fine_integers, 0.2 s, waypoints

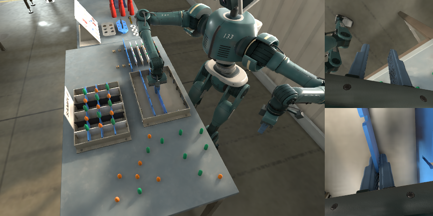R 414 -142 30, 0 0 -100, 93 -37 0, 4. L 275 445 175, 1 0 -100, 96 27 0, 32. Base. Camera 931 558 898, -40 -50 -76, -78 62 0
41397,-14240,3037,26036,17557,2,383,27455,44490,17473,18922,24998,20,3201,0,0,0

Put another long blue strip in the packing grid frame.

41398,-14239,2837,26016,17582,-16,1483,27467,44481,17472,18922,25001,16,3201,2,0,0
